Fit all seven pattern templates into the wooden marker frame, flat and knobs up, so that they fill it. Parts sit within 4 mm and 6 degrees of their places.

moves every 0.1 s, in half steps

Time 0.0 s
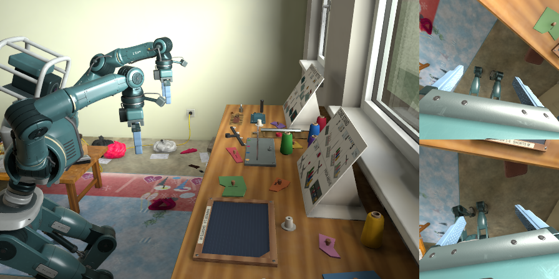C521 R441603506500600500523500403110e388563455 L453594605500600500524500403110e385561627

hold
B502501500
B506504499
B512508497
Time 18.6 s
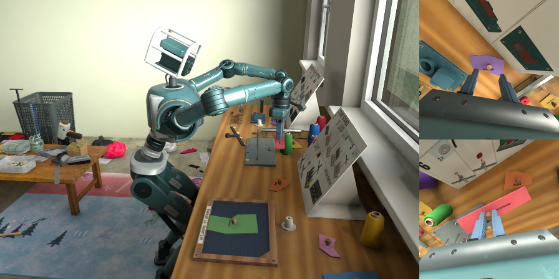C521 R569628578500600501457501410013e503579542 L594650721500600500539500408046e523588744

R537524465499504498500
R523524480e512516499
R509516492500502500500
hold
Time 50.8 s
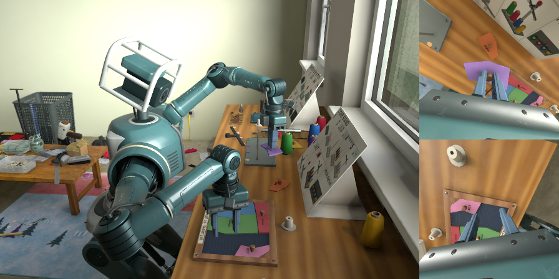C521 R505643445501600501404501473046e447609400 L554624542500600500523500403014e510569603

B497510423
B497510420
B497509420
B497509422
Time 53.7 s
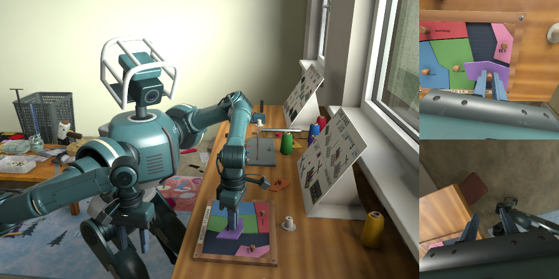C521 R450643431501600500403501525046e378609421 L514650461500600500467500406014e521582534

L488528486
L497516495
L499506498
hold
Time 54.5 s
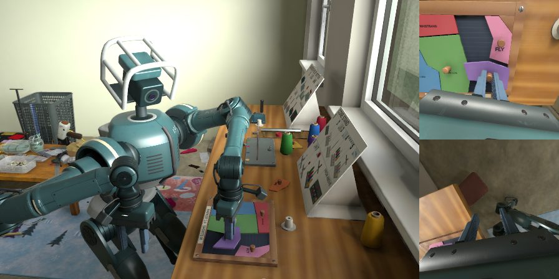C521 R450643431501600500403501525046e378609421 L511657459500600500466500406014e520586531

L500524500
L501518502
L502514499
L502510499
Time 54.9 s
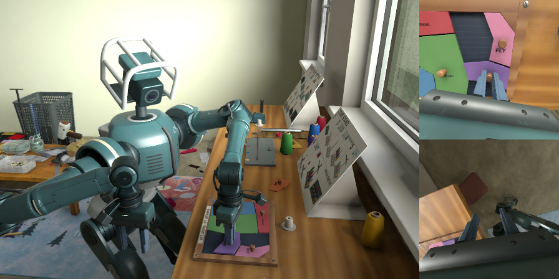C521 R450643431501600500403501525046e378609421 L511661459500600500466500406014e521588531

L502506499
L500504500
L500504500
hold
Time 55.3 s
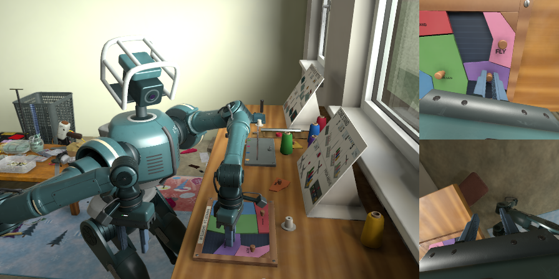C521 R450643431501600500403501525046e378609421 L511662458500600500466500406014e521589531

hold
L500502500500498500513
hold
hold
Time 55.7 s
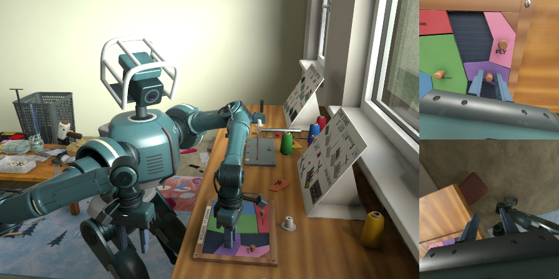C521 R450643431501600500403501525046e378609421 L512662458500600500467500406027e521589531

hold
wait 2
L500478500500500500520
L503456505e495474511
L518446529e512460535
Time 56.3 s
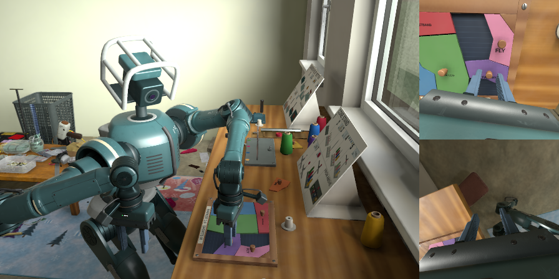C521 R450643431501600500403501525046e378609421 L512658459500600500467500406037e520586532

L533452560500502500500e532454561
L549466583e548458581
L554482594e549466590
L558492599e548474595
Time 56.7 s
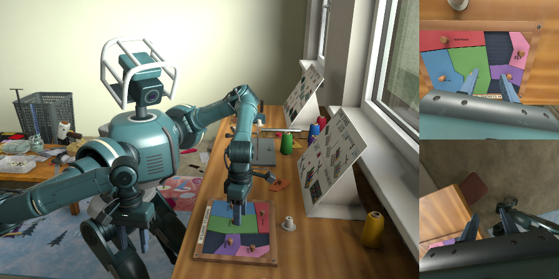C521 R450643431501600500403501525046e378609421 L521650474500600499466499406047e529578547

L556494600500502500500e542482597
L556496600e538486598
L556498600e530492598
L558498599503502501500e525498597
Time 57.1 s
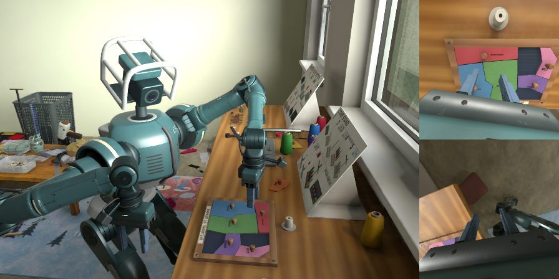C521 R450642431501600500403501525046e378609421 L533649495500600499465499406047e537574568

L558500599e520504597
L558500599e516506598
L556500600e509510598
L556500600500502500500e503514597
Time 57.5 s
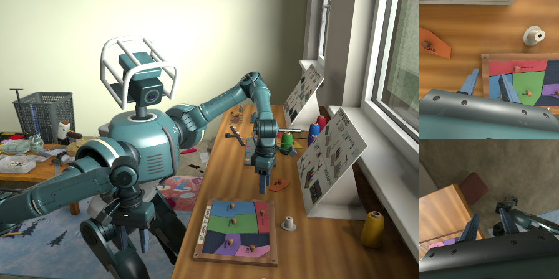C521 R450643431501600500403501525046e378609421 L545649516500600499464499407047e541576589

L556500600e500524597
L555500598e502540595
L554502597503502501500e498546589
L550502587e495542574
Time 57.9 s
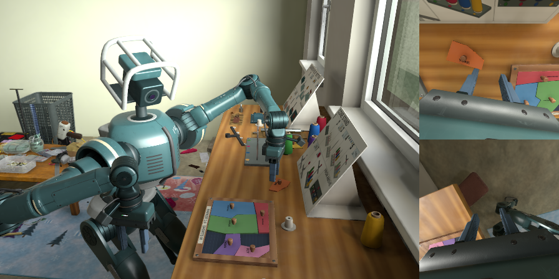C521 R450643431501600500403501525046e378609421 L556650536499600499462499407047e541583609

L542502573e494542562
L533504555
L523506540
L512502521
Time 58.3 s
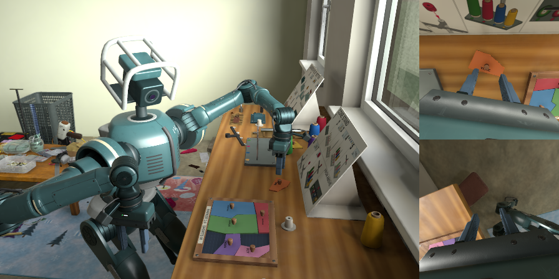C521 R450643431501600500403501525046e378609421 L564650549499600500462499408047e539590619

hold
hold
hold
L500518500500500500493
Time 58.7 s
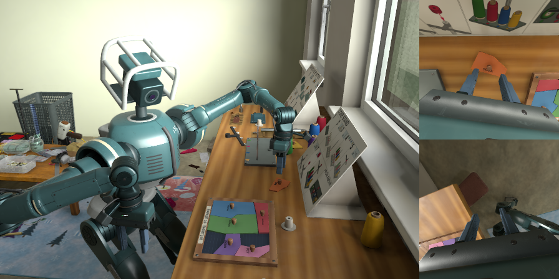C521 R450643431501600500403501525046e378609421 L564650549499600500462500407047e539590620

L500536500500500500487
L500552500
L499554498499500498491
L497548499
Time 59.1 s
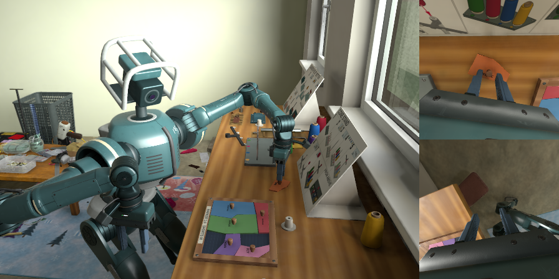C521 R450643431501600500403501525046e378609421 L564660549500600500462500407025e541594620

L498534501
L500518500
hold
L500500500
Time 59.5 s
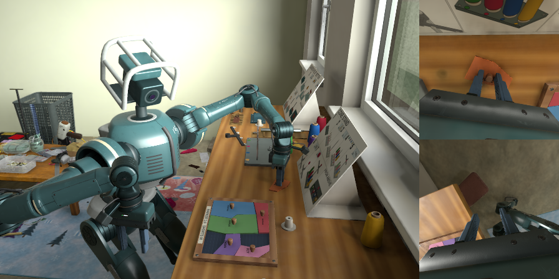C521 R450643431501600500403501525046e378609421 L564664549500600500462500407025e541595620

L500500500500500500475
hold
hold
hold
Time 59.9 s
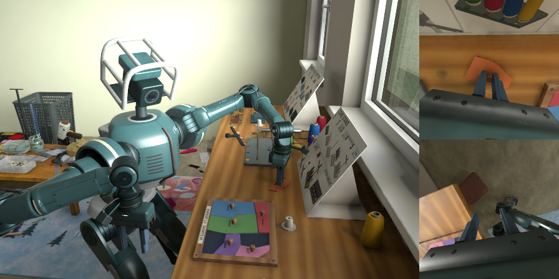C521 R450643431501600500403501525046e378609421 L564664549500600500462500407013e541595620

hold
hold
L500480500
L498458497
L485444479500498500500
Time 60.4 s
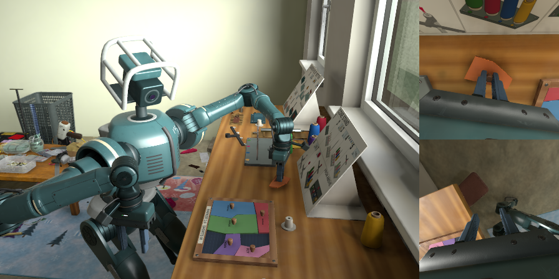C521 R450643431501600500403501525046e378609421 L563659549500600499462499407013e541594620

L468442457500496500500
L452456433501494502500
L440472420501492502500
L436486413500492500500e511466424
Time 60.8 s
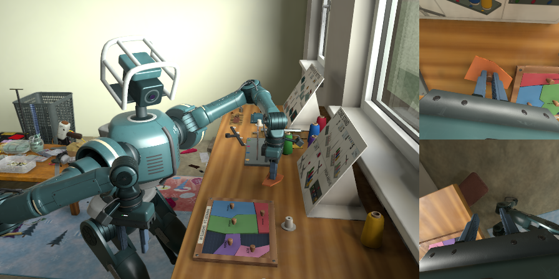C521 R450643431501600500403501525046e378609421 L553651535500600500467500406013e543588610

L435492411498492501500e508466419
L436494410498490501500e505470415
L436496410498490501500e502476411
L435498411500490500500e496478409
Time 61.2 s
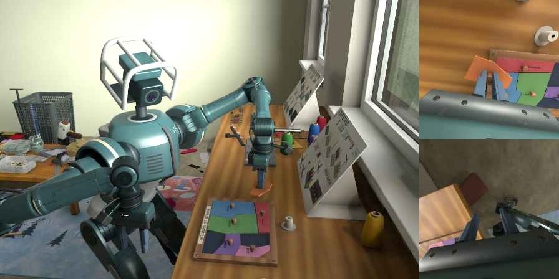C521 R450643431501600500403501525046e378609421 L539649516499600500473500404013e543581592

L436498413500490500500e490480407
L436500413498490501500
L436500410497490499500
L435502411500490500500
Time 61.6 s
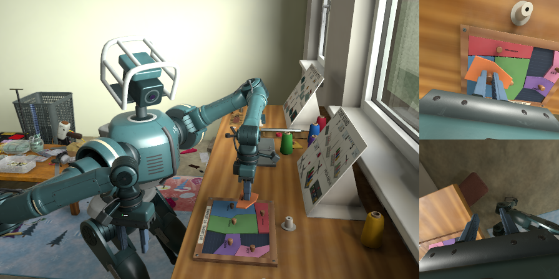C521 R450643431501600500403501525046e378609421 L526650498500600500481500402013e541578572

L436500413500490500500e467494406
L436502413498490501500e461496408
L436504413497490499500
L436508413498492501500
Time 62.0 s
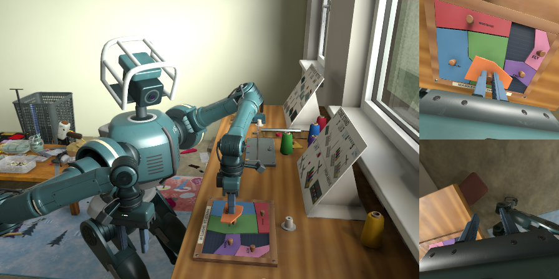C521 R450643431501600500403501525046e378609421 L512650480499600500488500401013e533578552

L438508416500494500500
L448510427500494500500
L456514438
L470518455497496499500
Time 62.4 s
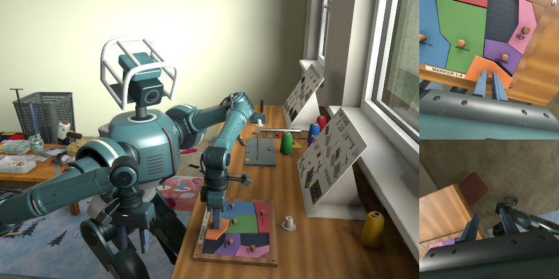C521 R450643431501600500403501525046e378609421 L501653465499600501491501400013e523582537

L479520473
L491512487
hold
hold
hold
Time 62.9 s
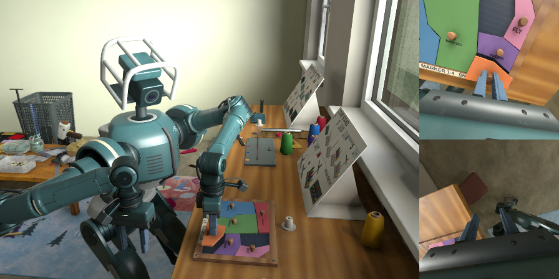C521 R450643431501600500403501525046e378609421 L499655463499600500492499400013e521585533

L502510499499500498500
L502520499495500496500e498496501
L502524499494500495500
L502518499494500495500
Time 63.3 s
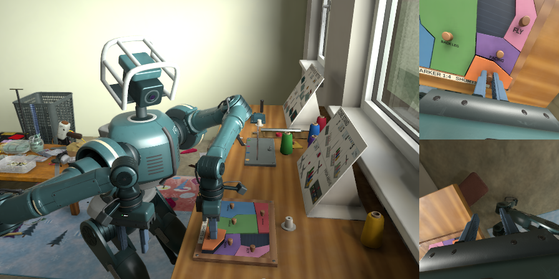C521 R450643431501600500403501525046e378609421 L500659462502600496492497400013e521584533

L502516499
L502512499498500497500
L497508502
L495502506
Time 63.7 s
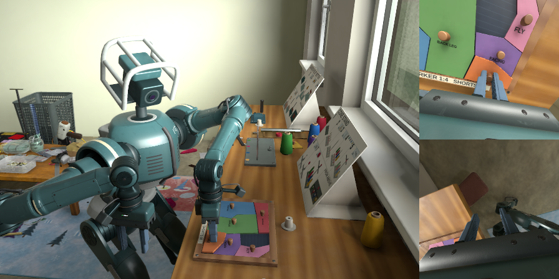C521 R450643431501600500403501525046e378609421 L499661463504600495492495400013e520584533

L496500505
L498500504
L499504503502500503500
L500506500506500505500
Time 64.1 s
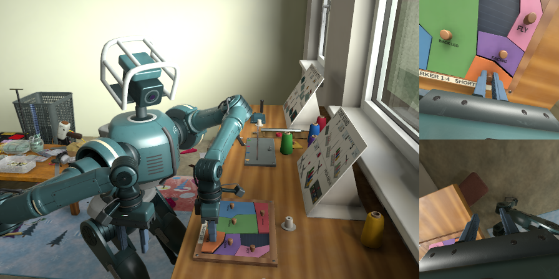C521 R450643431501600500403501525046e378609421 L499661463503600496492496400013e521584533

L501506497507500507500
L501504494506500505500
L502504496
L500504500501500502500
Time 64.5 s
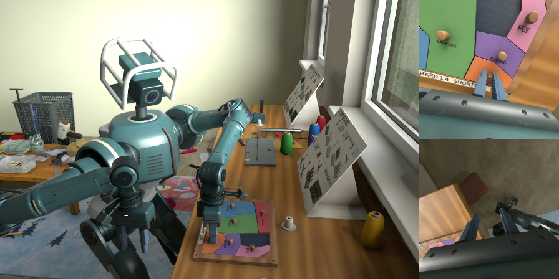C521 R450643431501600500403501525046e378609421 L499662463500600500492500400013e521587532

L500502500
hold
hold
L500502500500500500513
hold
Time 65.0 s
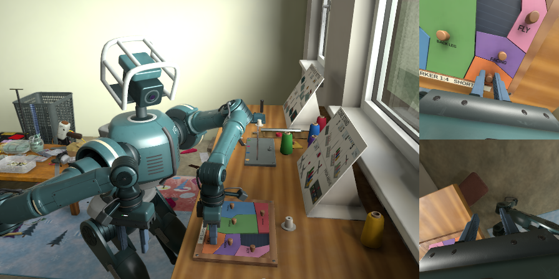C521 R450643431501600500403501525046e378609421 L499662463500600500492500400024e521587532

hold
hold
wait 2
L500476500500500500520
L501448502500498500500
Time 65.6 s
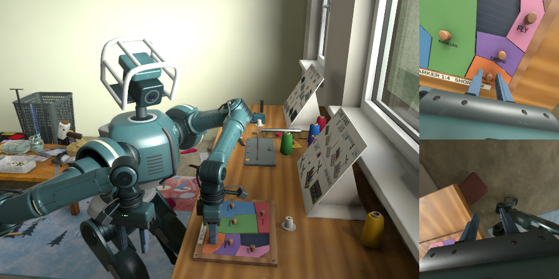C521 R450643431501600500403501525046e378609421 L499659462500600500493500400033e521587532

L505420507500496500500
L510406518500494500500
L519404535500492500500e507446546
L528412556500490500500e517446561
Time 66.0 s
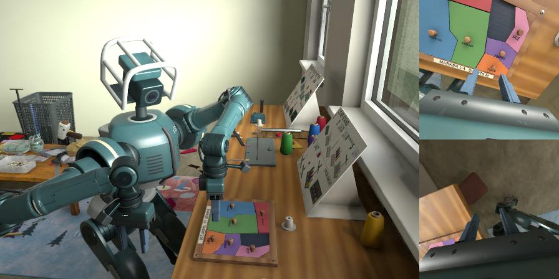C521 R450643430501600500403501525046e378609421 L501643466500600500497500400046e521578538

L537428572500490500500e527452576
L545444583501490502500e534462586
L550460592501490502500
L551470596503488501500
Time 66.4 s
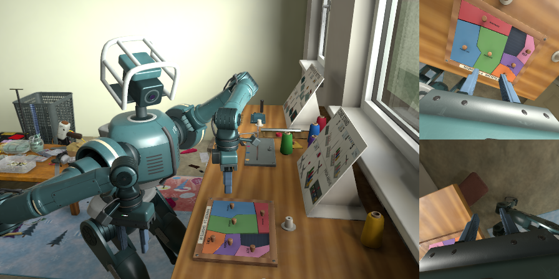C521 R450643431501600500403501525046e378609421 L512630485499600499505499400046e528569556

L552480598502488499500
L553488599502488499500
L554494601500486500500e522498604
L553496599500486500500e515502604
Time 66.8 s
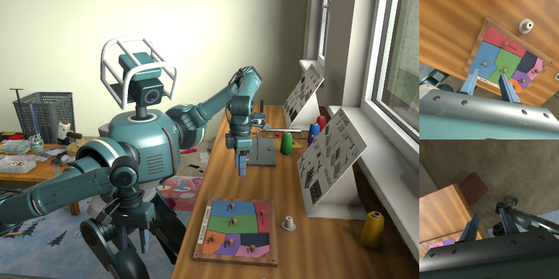C521 R450643431501600500403501525046e378609421 L523627506500600499515499401046e535568578

L550498599503486501500e511510601
L552500600503486501500e508520601
L554500601502486499500e504524601
L553500599500486500500e497530599
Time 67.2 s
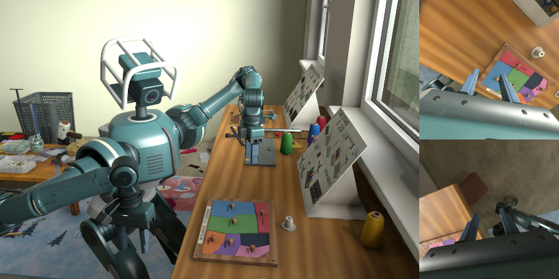C521 R450643431501600500403501525046e378609421 L533627524500600500523500403046e537572599

L553500599500486500500e492534595
L553500599503486501500e489538590
L553498599502486499500e485540585
L550500599502486499500e482546580
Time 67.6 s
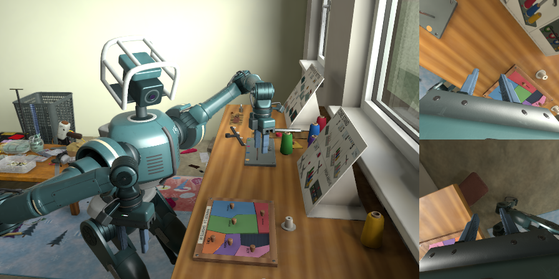C521 R450643430501600500403501525046e378609421 L545627548500600499534499406046e535580619

L552500600502484499500e479548575
L553500599502484499500e476548567
L553498599500486500500
L554500601500486500500
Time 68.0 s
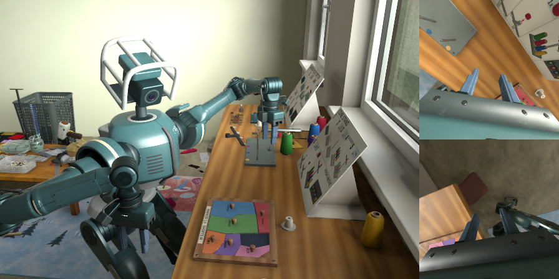C521 R450643431501600500403501525046e378609421 L556627568499600499544499410046e530591634

L554500601503484501500
L553498599503484501500
L553498599502486499500
L554498601502486499500
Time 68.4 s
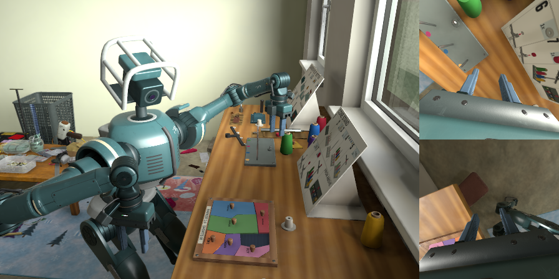C521 R450643431501600500403501525046e378609421 L567627589499600499553500415046e525601643

L554498601502486499500
L553500599502486499500e482512517
L554500601502486499500e485502513
L556500600501488497500e487494509
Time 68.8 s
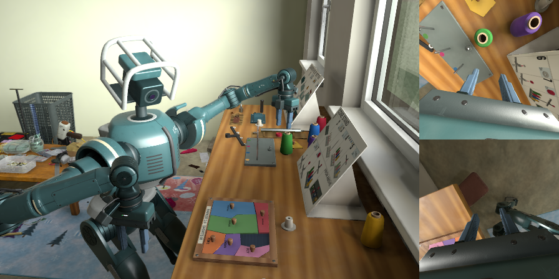C521 R450643431501600500403501525046e378609421 L578627610499600499561500421046e522605647

L555506598502488499500e497500502
L553510599502488499500e503504498
L553518599502488499500e510504493
L554526597502488499500
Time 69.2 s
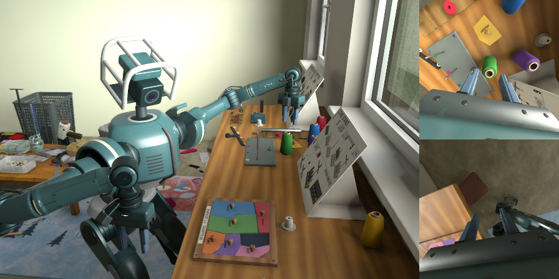C521 R450643431501600500403501525046e378609421 L589631630499600499568500427046e522606646

L551540589502490499500
L546552582503490498500
L537560565503492498500
L528562544501494497500
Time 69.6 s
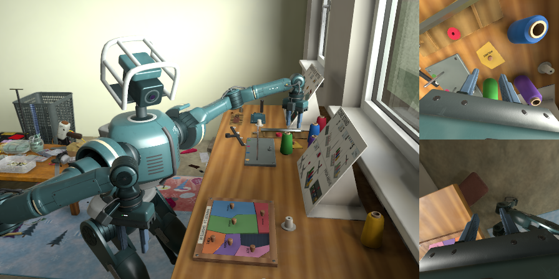C521 R450643431501600500403501525046e378609421 L597642646499600500572500431046e525605644

L517556522501496497500
L510546510502496499500
L504526502
hold
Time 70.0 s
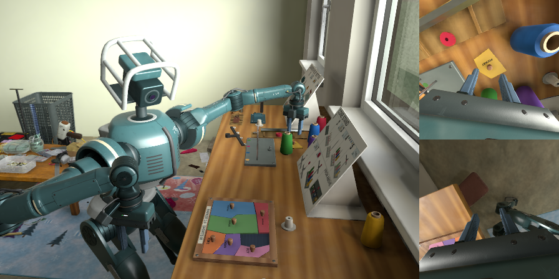C521 R450643431501600500403501525046e378609421 L599651648499600500574500433046e525607644

hold
hold
L502516499499500498493
L502536499499500498487
L500552500
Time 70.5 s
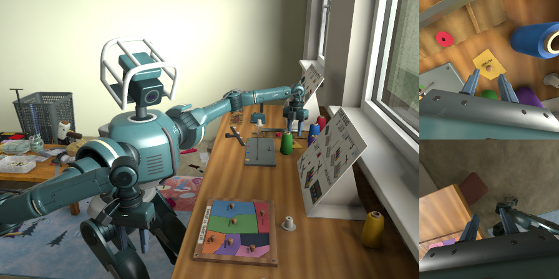C521 R450643431501600500403501525046e378609421 L599654648500600499574499433037e525608645

L500554500500500500488
L500546500
L500532500
L500516500
